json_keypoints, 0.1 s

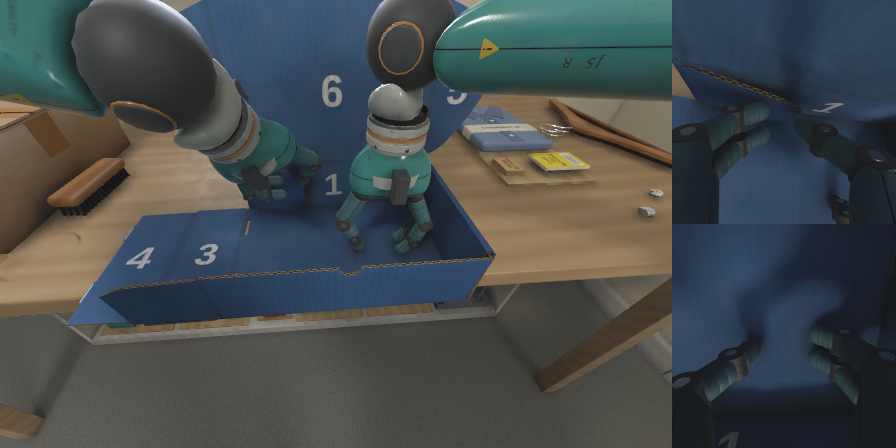R 453 -62 770, 1 0 -100, 8 -100 0, 40, tips 0 -29 146, 12 28 147, -12 28 147. L 523 67 822, 62 -20 -76, 8 -95 31, 20, tips 0 17 143, 12 -20 145, -12 -20 145. Base. Head 0 42. Camera 191 0 1038, 74 0 -67, 0 -100 0
{"right": {"points": [451.7, -61.5, 889.5, 450.0, -32.2, 769.4, 455.1, -91.8, 769.7], "thumb": [0.0, -28.9, 145.5], "index": [11.5, 28.1, 146.7], "middle": [-11.5, 28.0, 146.6]}, "left": {"points": [449.0, 90.9, 912.8, 525.0, 48.1, 828.1, 521.7, 86.1, 815.4], "thumb": [0.0, 17.4, 143.4], "index": [11.5, -20.2, 145.2], "middle": [-11.5, -19.5, 145.3]}, "base": [0.0, 0.0, 0.000], "head": [0.000, 0.733]}

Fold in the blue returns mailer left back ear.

{"right": {"points": [450.3, -61.6, 879.2, 447.8, -31.3, 759.0, 453.2, -94.0, 759.5], "thumb": [0.0, -32.6, 147.1], "index": [11.5, 27.4, 146.9], "middle": [-11.5, 28.1, 146.9]}, "left": {"points": [438.9, 105.0, 919.8, 513.7, 64.7, 833.1, 510.9, 99.7, 822.2], "thumb": [0.0, 16.4, 143.4], "index": [11.5, -19.2, 145.2], "middle": [-11.5, -18.5, 145.3]}}
